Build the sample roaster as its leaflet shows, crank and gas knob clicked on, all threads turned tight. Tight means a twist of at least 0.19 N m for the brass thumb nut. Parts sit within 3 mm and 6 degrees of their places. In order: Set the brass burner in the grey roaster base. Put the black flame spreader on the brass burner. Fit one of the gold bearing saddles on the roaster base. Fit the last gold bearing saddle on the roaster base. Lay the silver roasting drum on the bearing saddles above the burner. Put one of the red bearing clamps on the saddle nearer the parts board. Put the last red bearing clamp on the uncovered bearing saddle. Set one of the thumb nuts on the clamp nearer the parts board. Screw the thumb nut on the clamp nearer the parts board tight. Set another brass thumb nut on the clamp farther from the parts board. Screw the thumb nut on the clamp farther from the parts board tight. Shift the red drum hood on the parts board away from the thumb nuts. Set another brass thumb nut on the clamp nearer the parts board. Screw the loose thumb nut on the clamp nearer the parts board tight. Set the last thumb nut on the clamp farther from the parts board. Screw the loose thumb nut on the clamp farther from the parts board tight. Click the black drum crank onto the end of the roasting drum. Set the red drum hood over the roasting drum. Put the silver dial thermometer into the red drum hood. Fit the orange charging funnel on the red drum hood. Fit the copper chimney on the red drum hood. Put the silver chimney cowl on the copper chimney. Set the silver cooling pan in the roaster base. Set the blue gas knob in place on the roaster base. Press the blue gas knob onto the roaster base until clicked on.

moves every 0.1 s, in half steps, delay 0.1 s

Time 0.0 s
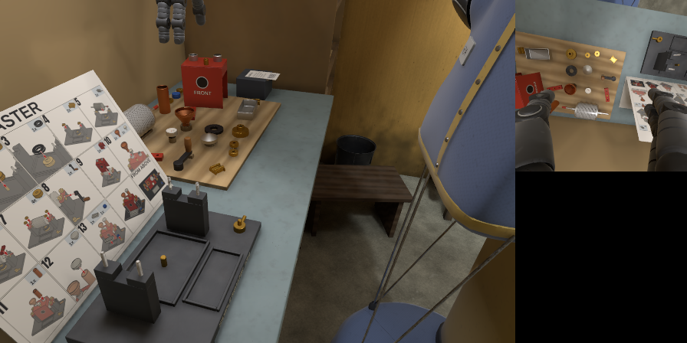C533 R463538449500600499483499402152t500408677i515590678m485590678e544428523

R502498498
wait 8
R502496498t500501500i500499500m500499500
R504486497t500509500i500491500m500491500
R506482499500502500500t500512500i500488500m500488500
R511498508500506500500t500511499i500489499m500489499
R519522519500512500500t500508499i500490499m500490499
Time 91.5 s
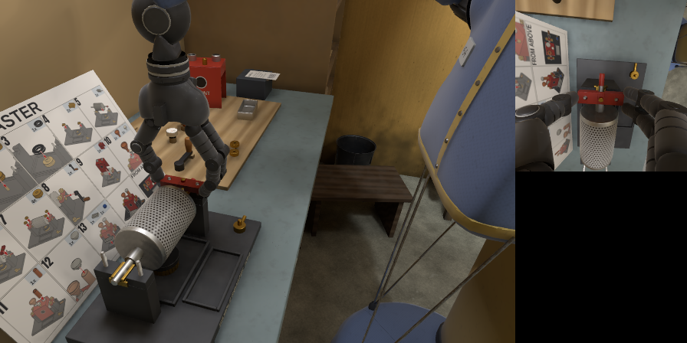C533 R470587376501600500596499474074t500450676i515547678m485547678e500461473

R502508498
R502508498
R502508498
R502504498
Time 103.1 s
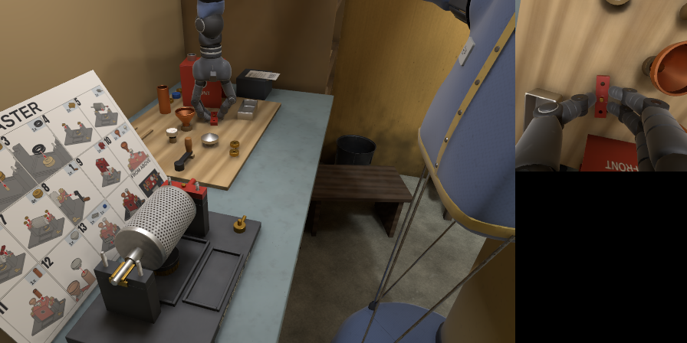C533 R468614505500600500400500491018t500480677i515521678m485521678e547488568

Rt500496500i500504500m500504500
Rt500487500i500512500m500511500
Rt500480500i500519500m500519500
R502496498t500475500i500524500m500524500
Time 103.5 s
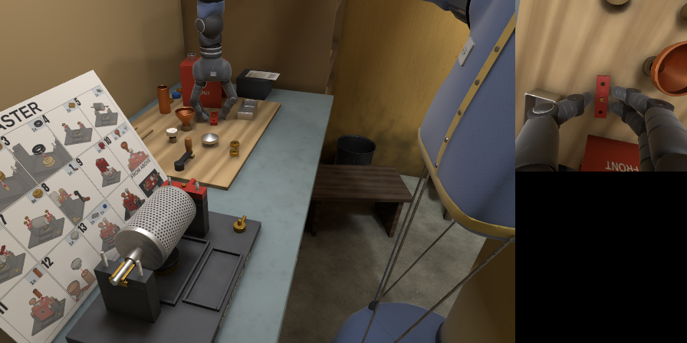C533 R468614505500600500400500491044t500466677i515534678m485533678e547488568

Rt500478500i500521500m500522500
hold
hold
hold
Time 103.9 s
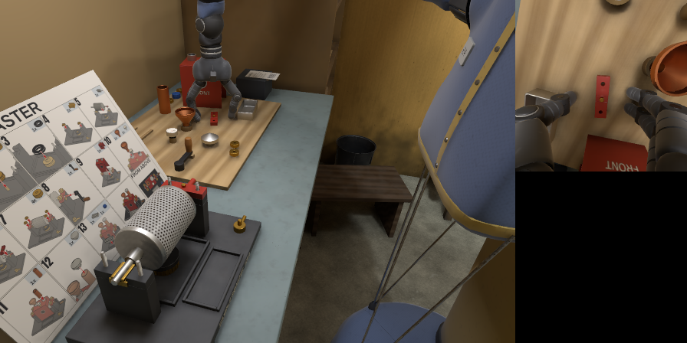C533 R468614505500600500400500491085t500446677i515553678m485553679e548488568

Rt500499500
R502494498
R502486498
R502474498e504488499
R502460498e508478499
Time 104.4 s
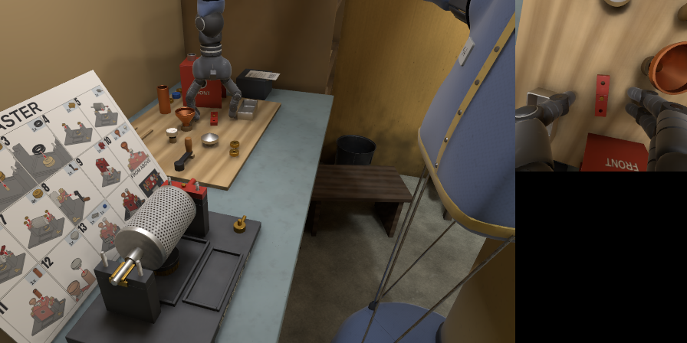C533 R468612505500600500400500491087t500445677i515554678m485554678e548488568

R502446498
R502432498
R502424498500496500500
R501426496500474500500e511464494
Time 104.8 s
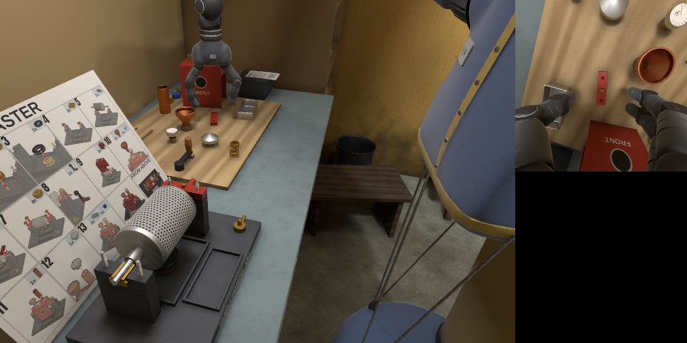C533 R469598505499600500401499489087t500445677i515554678m485554678e552481568

R502438498500452498500e509462493
R500458498500442498500e505474493
R500476498500438500500e503486495
R502488498500436500500e501490496
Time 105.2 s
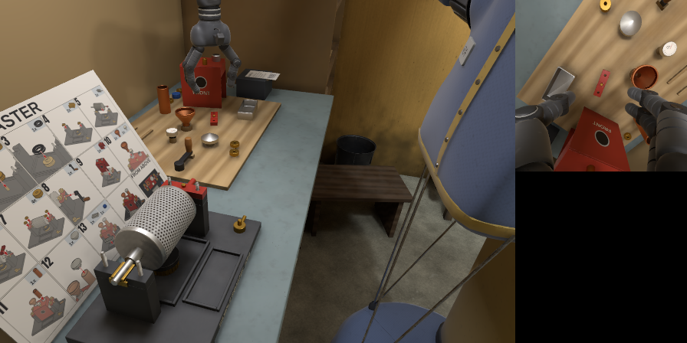C533 R469589505500600499410499456087t500445677i515554678m485554678e553474567

R502492498500436500500e502492498
R502496498500436500500e500494498
R502500498500436500500
R502504498500436500500
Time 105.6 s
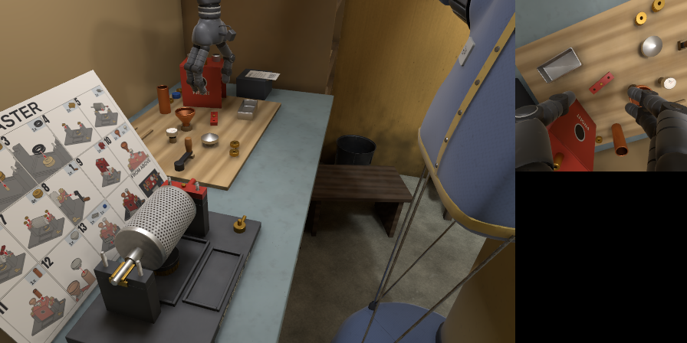C533 R468588505500600499441499419087t500445677i515554678m485554678e554472566

R502508498498436500500e497498496
R502516498498438500500e495500497
R502526498500440500500e492508497
R504544499500448500500e488518500
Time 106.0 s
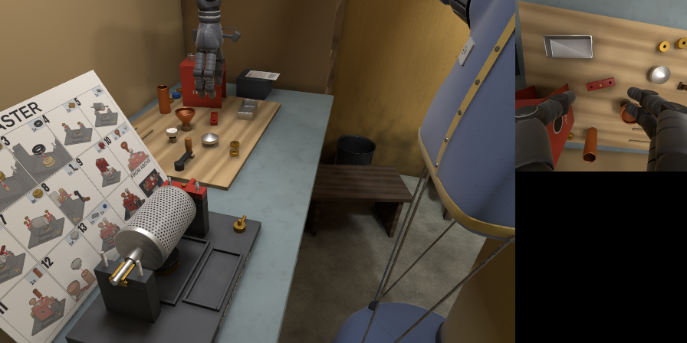C533 R468592505500600499485499401087t500445677i515554678m485554678e553471565

R502556498500462500500e484526500
R502556498500480500500
R502546498e487546510
R504532497e494548515
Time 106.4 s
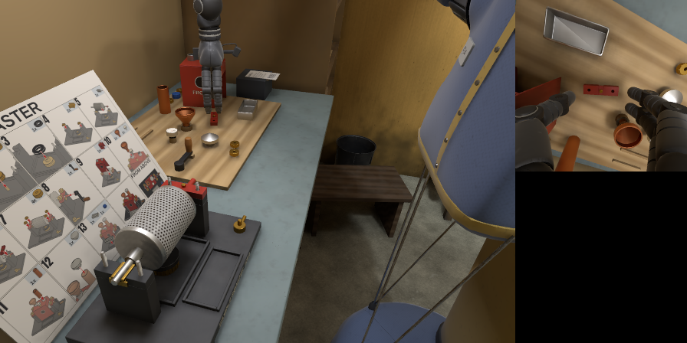C533 R468604505501600499509499400087t500445677i515554678m485554678e550475565

R504526497500500502500e498542514
R502512498
hold
hold
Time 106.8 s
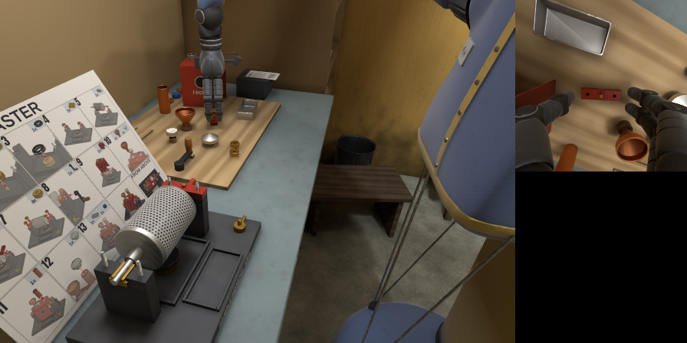C533 R469608505500600499509499400087t500445677i515554678m485554678e549482567

hold
R502498498
hold
R500504498
R498514498
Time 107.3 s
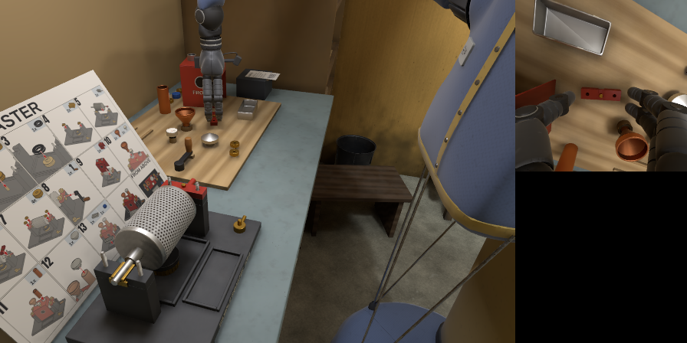C533 R469609505500600499509499400087t500445677i515554678m485554678e549482567

R499520496
R500518498
R502514498
R502510498
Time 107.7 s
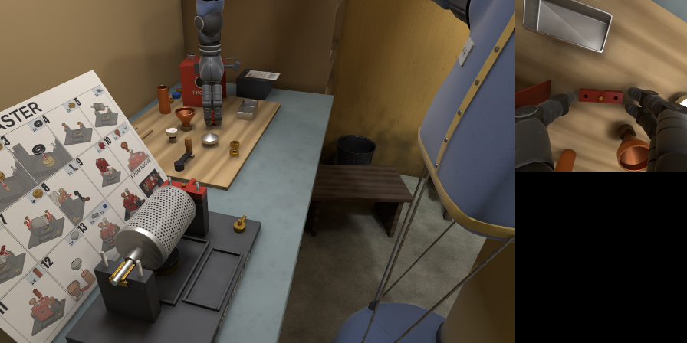C533 R468613505500600499509499400087t500445677i515554678m485554678e547485567

R502504498
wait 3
Rt500501500i500499500
Rt500505500i500495500m500495500
hold
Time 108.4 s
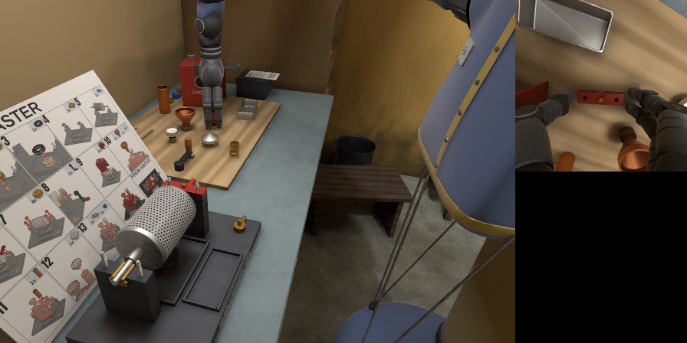C533 R468614505500600498509498400087t500445677i515554678m485555678e547486567

Rt500505500i500495500
Rt500505500i500495500m500495500
Rt500505500i500495500m500495500
Rt500499500i500500499m500495500
Rt500499500m500495500
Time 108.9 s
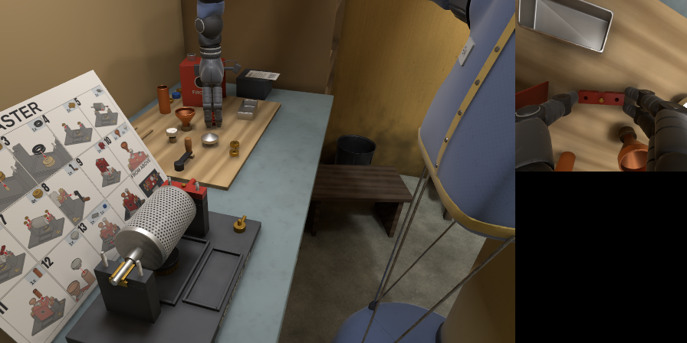C533 R468614505500600499509499400077t500449677i515549678m485548678e547486567

Rt500503500i500498500m500499500
Rt500507499i500495500m500497499
Rt500510499i500493500m500495500
hold
R502496498t500509499i500493499m500493499
R502490498
R502482498
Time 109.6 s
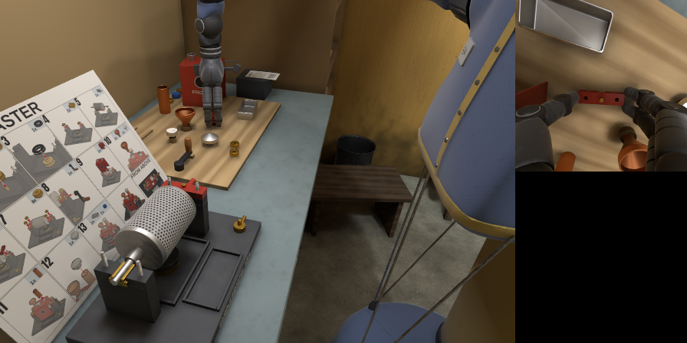C533 R468614505500600499509499400074t500451677i515548678m485548678e547486567

R502482498
hold
hold
R499492496
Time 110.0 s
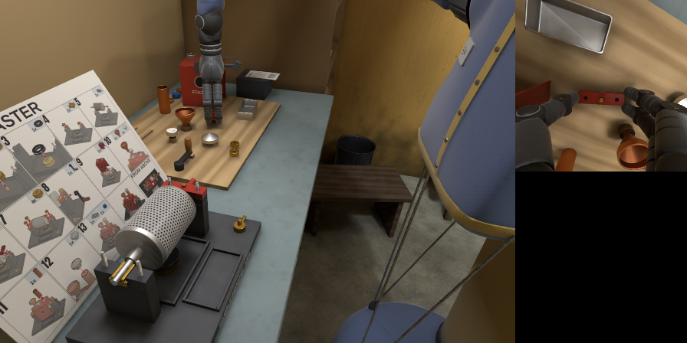C533 R468612505500600499509499400074t500451677i515548678m485548678e548485567

R501472490500498500500
R501452480500496500500e501474492
R500446458500492500500e489468481
R497450436500488500500e473472470
